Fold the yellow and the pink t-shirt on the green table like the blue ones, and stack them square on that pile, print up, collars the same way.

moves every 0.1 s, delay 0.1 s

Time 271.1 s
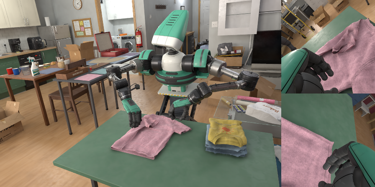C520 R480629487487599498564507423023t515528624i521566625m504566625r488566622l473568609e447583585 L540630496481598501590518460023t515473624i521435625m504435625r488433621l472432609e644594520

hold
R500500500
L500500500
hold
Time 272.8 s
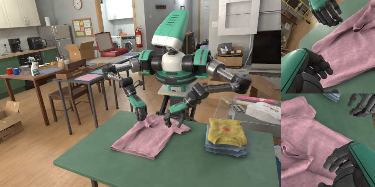C520 R489637519490599505569510429029t515525624i521569625m504569625r488570622l473571609e435586607 L531628473487599491595510469029t515475624i521431625m504431625r488430621l472429609e627595512

R514521530503497500500e496503513 L488501480497498498500
R515521527503497500500e498506509 L487502481497498498500
R515517518502497500500e500506503 L487503482497497498500
R515512508502498500500e502504495 L486503484
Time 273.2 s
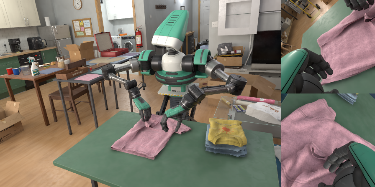C520 R495646532490599508572513432029t515525624i521569625m504569625r488570622l473571609e434588611 L526629464490599488596506472029t515475624i521431625m504431625r488430621l472429609e618594509

R522507498e506504483 L486505486498498499500
R530505491e509504475 L486507488498498499500
R533503488 L486507489497499499500
R533501487499501499500 L485506491
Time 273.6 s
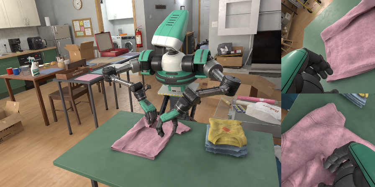C520 R506649530490599510573514433029t515525624i521569625m504569625r488570622l473571609e438589602 L520632458492599485597504475029t515475624i521431625m504431625r488430621l472429609e610594507

R533501487499502499500 L485507494498499499500
R531500486499503499500 L485506495498499499500
R530497486498503498500 L487505496498500499500
R529495486497504498500 L489505497
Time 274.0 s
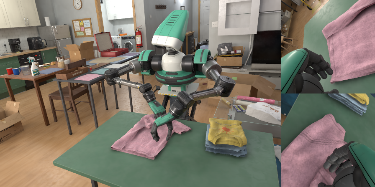C520 R519649524491599509571513431029t515525624i521569625m504569625r488570622l473571609e444592591 L513634455494598483597502476029t515475624i521431625m504431625r488430621l472429609e602594507

R529492487497504498500e514498480 L491504497498500500500
R530489488497504498500 L491503498498500500500
R530488487497504497500 L492503498
R530490487497505497500 L492504498499500499500
